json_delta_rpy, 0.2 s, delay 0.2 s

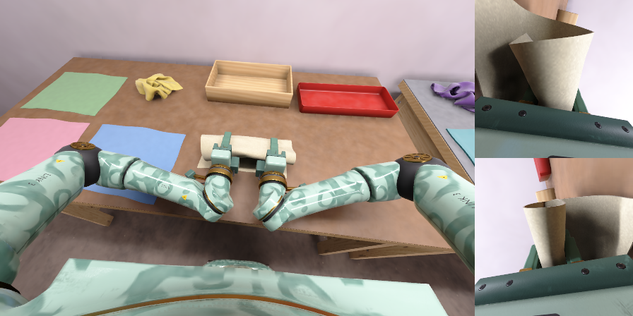R 488 -86 58, 98 -8 -17, -17 0 -99, 28. L 500 54 59, 98 -6 -17, 17 -1 99, 35. Base. Camera 169 4 480, 54 3 -84, 6 -100 0

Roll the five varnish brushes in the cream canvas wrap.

{"right": {"position": {"x": 2.3, "y": -0.3, "z": -4.7}, "rotation": {"roll": -0.2, "pitch": 2.0, "yaw": 0.0}, "grip": 0.23}, "left": {"position": {"x": 2.3, "y": 0.6, "z": -4.3}, "rotation": {"roll": -0.2, "pitch": 2.0, "yaw": 0.0}, "grip": 0.29}}
